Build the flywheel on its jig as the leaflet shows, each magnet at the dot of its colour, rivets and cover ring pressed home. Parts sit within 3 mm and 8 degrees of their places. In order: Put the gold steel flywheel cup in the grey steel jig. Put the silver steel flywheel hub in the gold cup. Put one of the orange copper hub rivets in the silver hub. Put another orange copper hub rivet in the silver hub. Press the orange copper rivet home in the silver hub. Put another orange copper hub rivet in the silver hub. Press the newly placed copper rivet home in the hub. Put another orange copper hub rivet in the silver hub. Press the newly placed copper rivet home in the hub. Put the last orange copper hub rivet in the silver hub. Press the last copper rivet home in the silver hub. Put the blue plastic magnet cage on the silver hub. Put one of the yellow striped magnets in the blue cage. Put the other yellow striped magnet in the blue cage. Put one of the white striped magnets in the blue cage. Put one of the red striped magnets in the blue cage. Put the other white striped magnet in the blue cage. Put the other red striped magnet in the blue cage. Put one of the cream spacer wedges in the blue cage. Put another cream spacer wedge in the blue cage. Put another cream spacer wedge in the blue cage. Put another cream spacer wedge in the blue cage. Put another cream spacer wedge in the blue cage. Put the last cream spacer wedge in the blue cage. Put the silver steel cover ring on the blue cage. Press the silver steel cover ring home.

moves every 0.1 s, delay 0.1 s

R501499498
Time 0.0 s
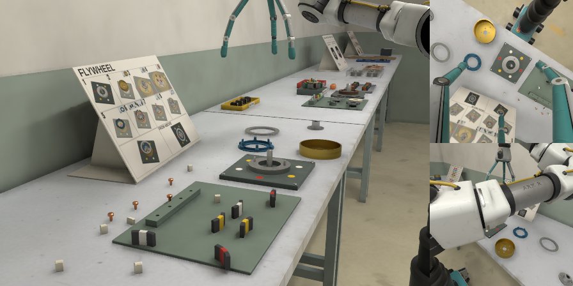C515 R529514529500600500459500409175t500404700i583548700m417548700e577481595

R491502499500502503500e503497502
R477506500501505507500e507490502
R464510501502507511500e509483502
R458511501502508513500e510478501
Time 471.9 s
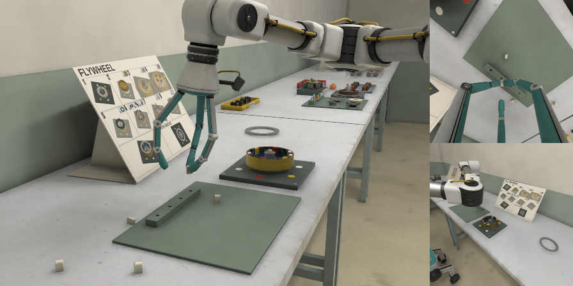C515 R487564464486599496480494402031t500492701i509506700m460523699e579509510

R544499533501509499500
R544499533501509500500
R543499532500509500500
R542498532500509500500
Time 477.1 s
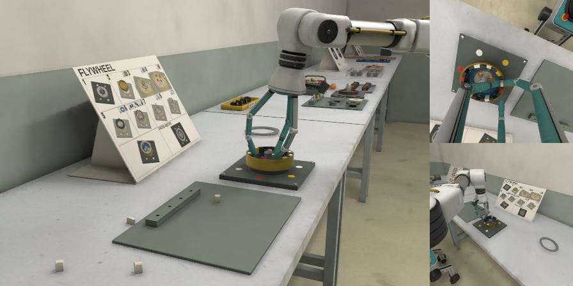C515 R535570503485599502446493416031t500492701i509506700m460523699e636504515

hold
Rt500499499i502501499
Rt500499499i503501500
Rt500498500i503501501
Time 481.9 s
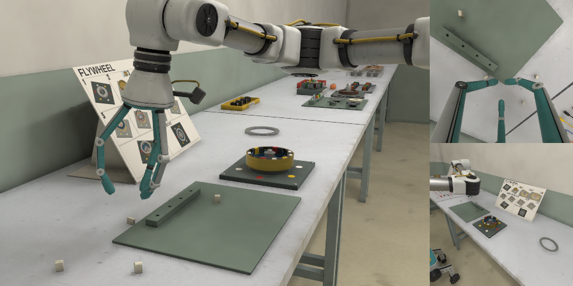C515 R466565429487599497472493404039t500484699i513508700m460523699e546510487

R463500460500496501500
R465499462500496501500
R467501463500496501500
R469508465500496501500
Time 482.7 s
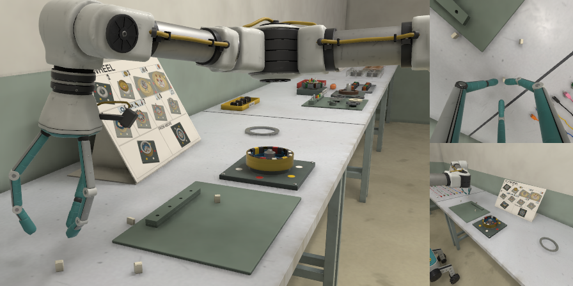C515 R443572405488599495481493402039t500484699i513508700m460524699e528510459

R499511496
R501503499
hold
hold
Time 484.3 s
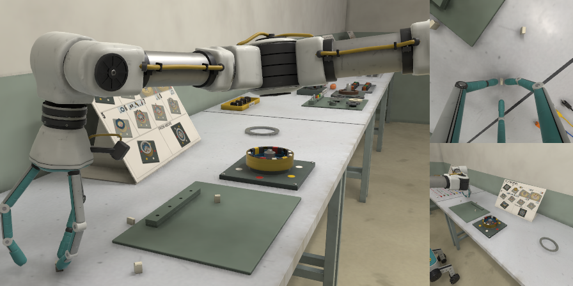C515 R440581403487599496479493403039t500484699i513508700m460523699e527515456

R501501499
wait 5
Rt500501500i498498500
hold
hold
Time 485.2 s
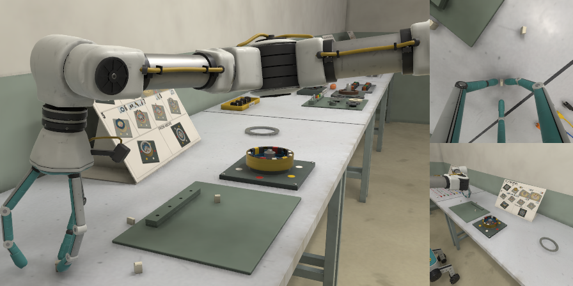C515 R440582403487599496479493403039t500485699i513508700m460523699e527515456

Rt500501500i498499500
Ri498499500
Rt500501501i498499500
Rt500501500i497499499
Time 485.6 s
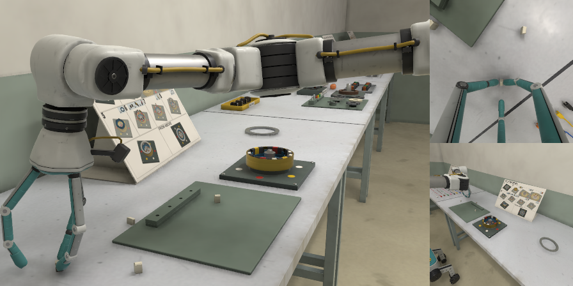C515 R440582403487599496478493403035t500486699i510506700m460523699e527515456

Rt500501500
Rt500502500i499499500
hold
hold
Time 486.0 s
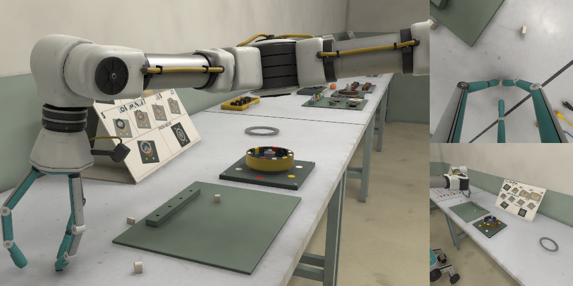C515 R440582403487599496478493403033t500488700i508505700m460523699e527515456

Rt500502500i499499500
Ri499498499
Ri498498499
Rt500502500i498497499
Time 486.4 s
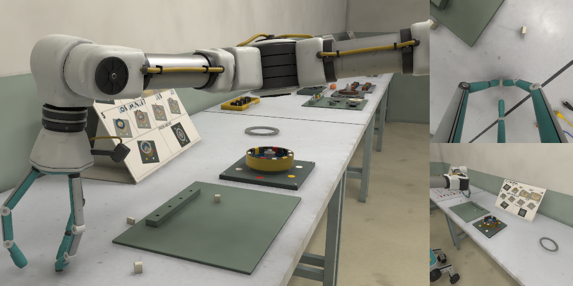C515 R440582403487599496478493403032t500489700i508505700m460523699e527515456

hold
hold
Rt500503499
Rt500504499
hold
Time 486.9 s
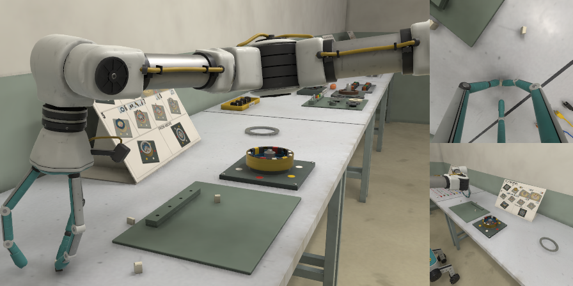C515 R440582403487599496478493403032t500489701i507505700m460523699e527515456

hold
R500498498
R500496498
R500495499
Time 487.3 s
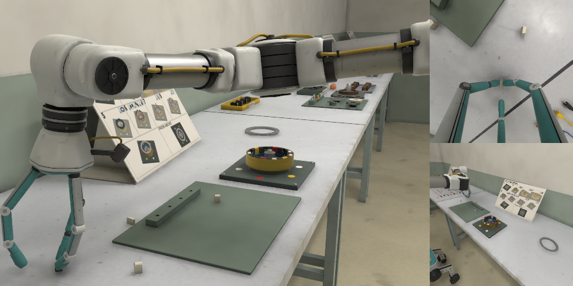C515 R440582403487599496478493403031t500490700i508505700m460523699e527515456

R501494499
R501491499e499493501
R501488499
R501485499
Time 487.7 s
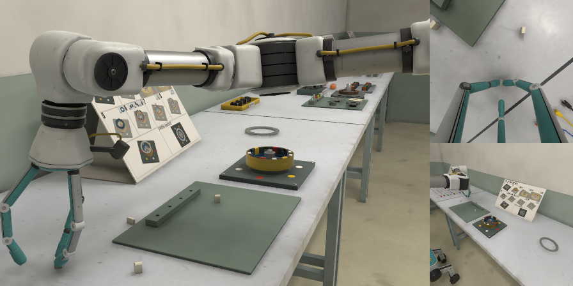C515 R440580403487599496479493403031t500490700i508505700m460523699e527514456

R501485499
R501484499
R500486499
R500490499
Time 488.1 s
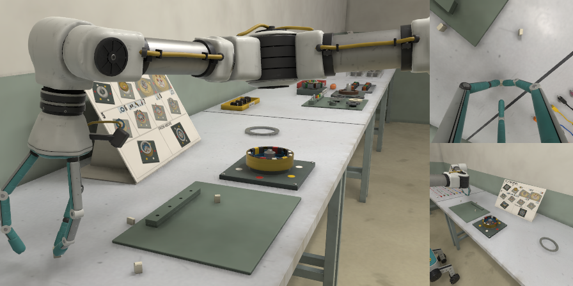C515 R440575403487599496478493403031t500490700i508505700m460523699e527511457

R500494499
hold
hold
hold
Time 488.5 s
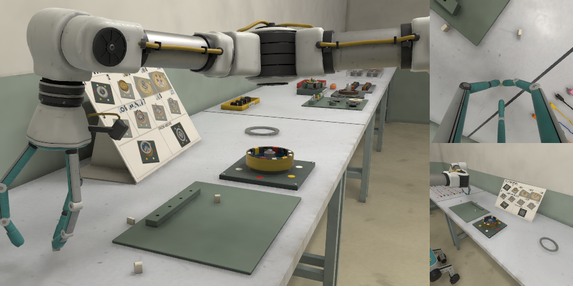C515 R440573403487599496479493403031t500490700i508505700m460523699e527510456

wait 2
R507481508500498500500
R513466517500496500500
R519465526500494500500
R523480530500493500500
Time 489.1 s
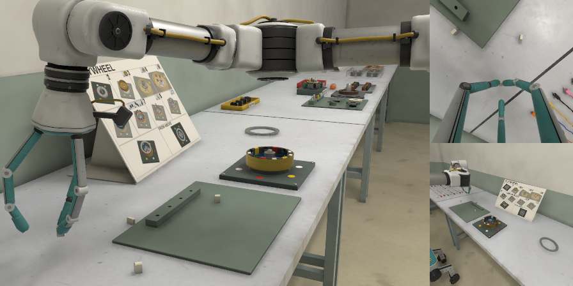C515 R442568405487599496480493402031t500490700i508505700m460524699e528508459

R524494532500492499500
R525499535500491499500e522501535
R527500536500491499500
R529500537501491499500
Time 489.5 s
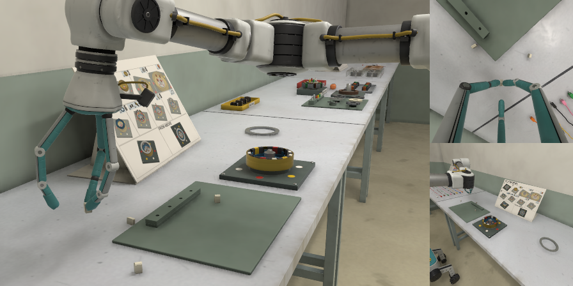C515 R450564418487599494490493401031t500490700i508505700m460524699e534507471

R530500539501491499500
R530499542501490499500
R531499544500490499500
R532500545500489499500
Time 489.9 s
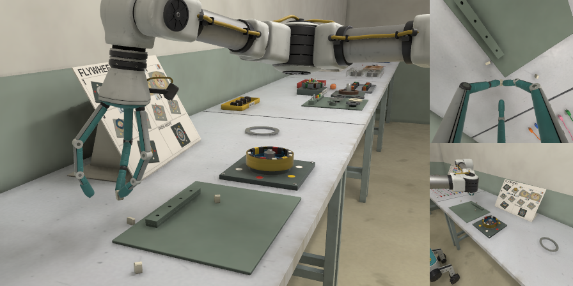C515 R459564430488599494500494400031t500490700i508505700m460523699e543508484

R533500545500489499500e537501535
R533500546500489499500
R533499546500489499500
R533499547500489500500
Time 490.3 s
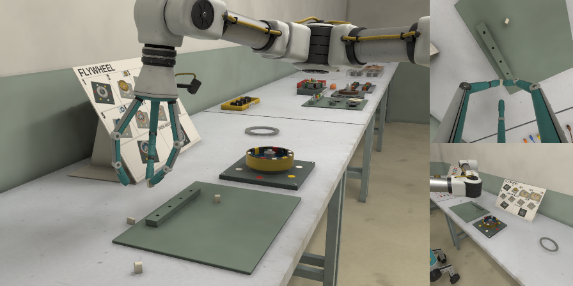C515 R470564445490599492513494401031t500490700i508505700m460523699e556509496

R533499547501489500500
R534499547501489500500
R533499547500489499500e542497521
R534499547500489499500
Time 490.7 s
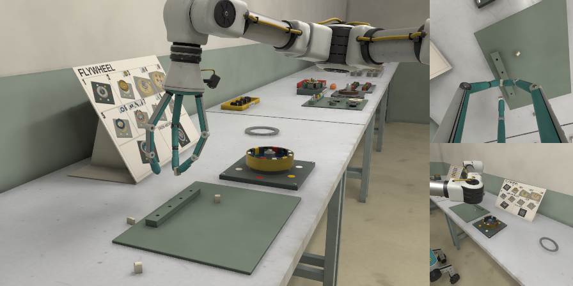C515 R482564464490599491527494404031t500490700i508505700m460524699e570509506

R534498547500489499500
R534498546500489499500
R534498545500489499500
R533499545500489500500
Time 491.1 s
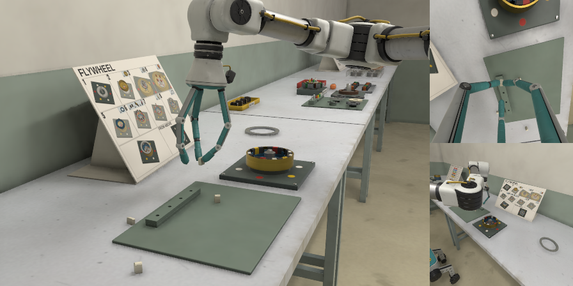C515 R494564480493599490539493408031t500490700i508505700m460524699e585508512

R532499544501489500500
R531499543501490500500
R530499541500490500500e534495506
R529500540500491500500
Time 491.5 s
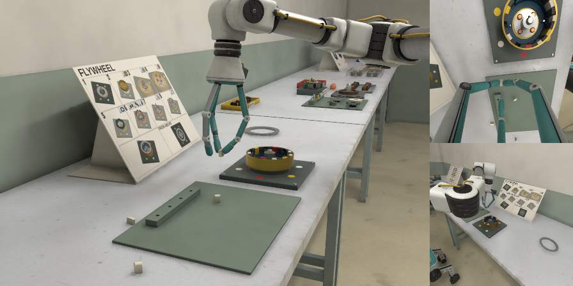C515 R504564495494599489550494414031t500490700i508505700m460523699e598508515

R528499538500491500500
R527499536500491500500
R525500534500491500500
R523502532500492500500
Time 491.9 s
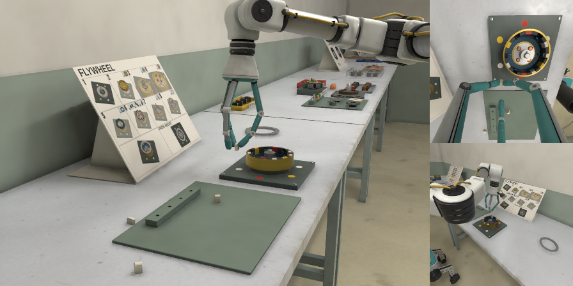C515 R514565509495599488559493420031t500490700i508505700m460523699e608506517

R522503530500493500500
R519505526500494500500
R514506517
R507506508
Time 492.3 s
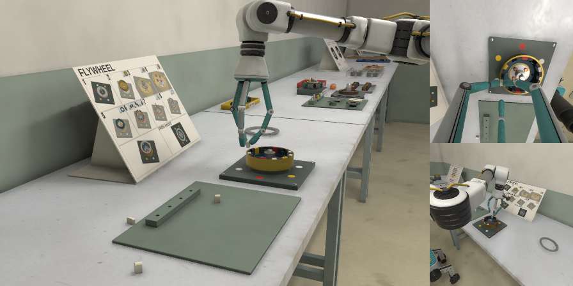C515 R521566519496599487566493425031t500490700i508505700m460523699e614506517

hold
R500501499
hold
hold
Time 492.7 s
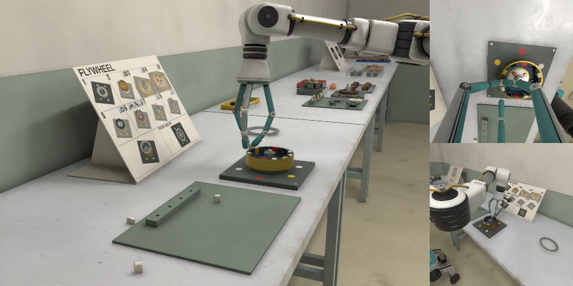C515 R522568520496599487566493426031t500490700i508505700m460523699e616507517

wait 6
R500498498
R500499498
hold
R500501498
R501501499
R501501499
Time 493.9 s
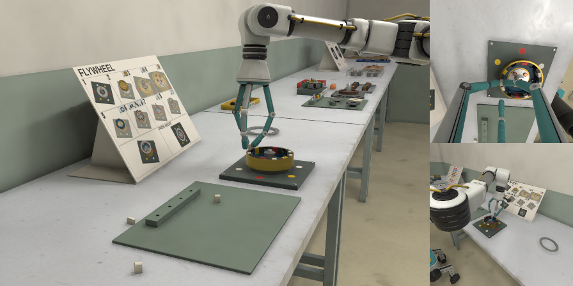C515 R522568520496599487566493426031t500490700i508505700m460523699e616507517

R501501499
R501501499
R500502498
hold
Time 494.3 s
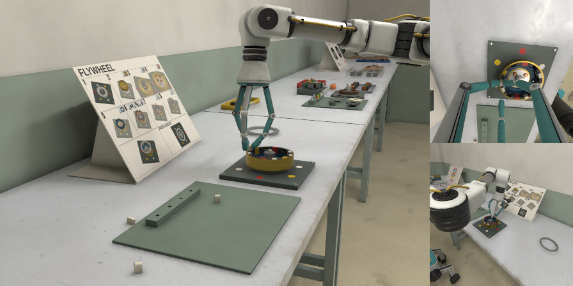C515 R522569520496599487566493426031t500490700i508505700m460524699e616507517

R501501498
hold
R501500499
hold
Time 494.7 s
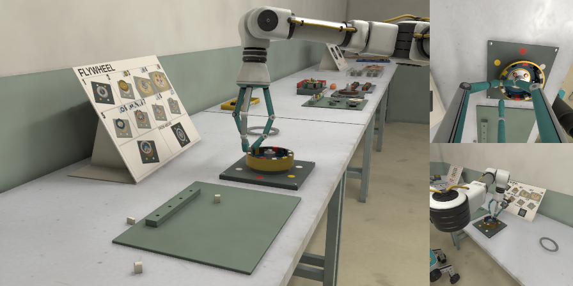C515 R522570520496599487566493426031t500490700i508505700m460523699e616507517

hold
hold
hold
hold
Rt500499499i501501499
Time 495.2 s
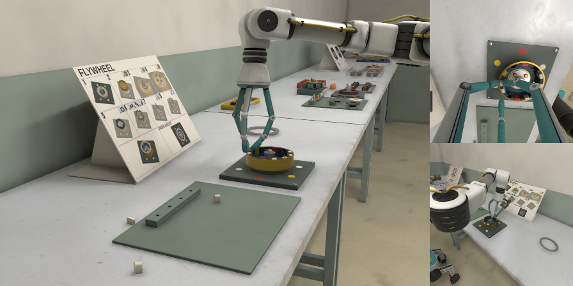C515 R522570520496599487566493426031t500490700i508505700m460523699e616507517

hold
Ri502501499
Rt500498500i503501500
Rt500497500i503501501
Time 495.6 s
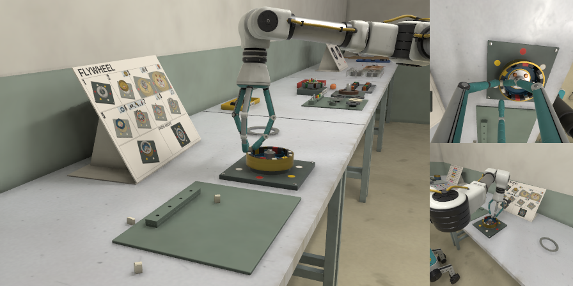C515 R522570520496599487566493426033t500489699i509506699m460523699e616507517

hold
Rt500497500i502501500
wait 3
R501496499
R501493499
